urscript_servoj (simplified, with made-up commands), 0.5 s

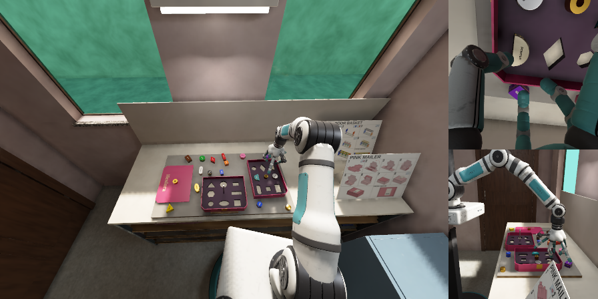R joints 0 55 80 0 45 -60, 686 1 103, -1 0 -100, 50 86 0, 51, tips 0 -33 147, 112 -36 130, 19 27 147, -19 27 147, -110 -36 131. Torso joints 738. Base. Camera 20 202 921, 64 13 -76, 20 -98 0
servoj([0.0009, 0.9633, 1.3935, 0.0046, 0.7905, -1.0480])
rq_move(173)
set_thumb([0.000, -0.033, 0.147])
set_index([0.112, -0.036, 0.130])
set_middle([0.019, 0.027, 0.147])
set_ring([-0.019, 0.027, 0.147])
set_little([-0.110, -0.036, 0.131])
set_torso([0.738])
set_base([0.000, 0.000, 0.0000])

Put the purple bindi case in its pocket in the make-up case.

servoj([-0.0407, 1.2057, 0.9148, 0.0033, 1.0208, -1.0506])
set_index([0.113, -0.036, 0.129])
set_little([-0.113, -0.036, 0.129])
set_base([0.000, 0.000, -0.0001])
